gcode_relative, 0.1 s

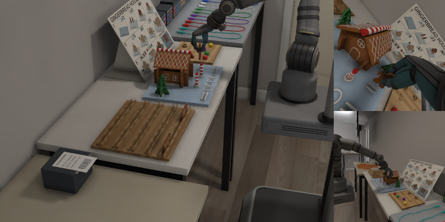R 469 -117 952, 0 0 -100, 100 5 0, 2, tips 13 32 105, 18 46 106, 4 47 105. Base. Camera 104 1679 1734, 24 -83 -51, -96 -26 -2

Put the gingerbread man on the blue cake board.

G91 G1 X0.8 Y-1.7 Z-9.4 A0.0 B0.0 C0.0 S0.0
